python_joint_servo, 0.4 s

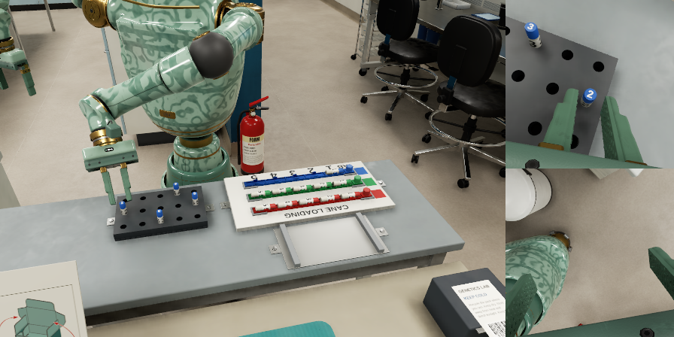R joints 14 124 -26 130 -91 64 -172, 320 -431 966, 0 0 -100, 0 -100 0, 110. L joints 106 16 -118 95 94 -107 -17, 574 155 906, 47 46 -75, 70 -72 -1, 24. Torso joints 289. Base. Camera 1077 692 1457, -75 -32 -57, -39 92 0
right.servo_j([0.253, 2.163, -0.456, 2.276, -1.582, 1.121, -2.996])
right.gripper.move(0.110)
left.servo_j([1.843, 0.280, -2.056, 1.649, 1.637, -1.867, -0.299])
left.gripper.move(0.024)
torso.move(0.289)
base.move(0.000, 0.000, 0.000)

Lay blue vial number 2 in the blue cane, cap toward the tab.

left.servo_j([1.820, 0.278, -2.062, 1.639, 1.610, -1.854, -0.298])
